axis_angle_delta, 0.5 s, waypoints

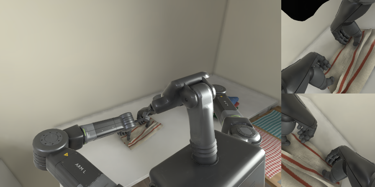R 565 -110 16, 2 1 -100, 96 26 2, 26, tips 15 26 124, 21 67 125, 4 67 125, -12 68 122, -28 70 109. L 541 20 16, 2 0 -100, -97 23 -2, 28, tips 15 -25 124, 21 -69 126, 4 -69 125, -12 -69 122, -28 -71 109. Base. Camera -58 285 675, 73 -45 -51, -55 -84 -5

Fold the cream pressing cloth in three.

right position: 0.0 0.0 -0.2; rotation: -0.49 0.87 0.09 0.2; gripper: 1.4; thumb: 0.0 0.6 0.0; index: 0.0 -0.6 0.0; middle: 0.0 -0.8 0.0; ring: 0.0 -1.0 -0.1; little: 0.1 -0.8 0.0
left position: 0.0 0.0 -0.2; rotation: 0.29 0.95 -0.08 0.1; gripper: 1.4; thumb: 0.0 -0.6 0.0; index: 0.0 1.0 0.0; middle: 0.0 0.8 0.0; ring: 0.0 0.8 0.0; little: 0.0 0.8 0.0
base: 0.0 0.0 0.0
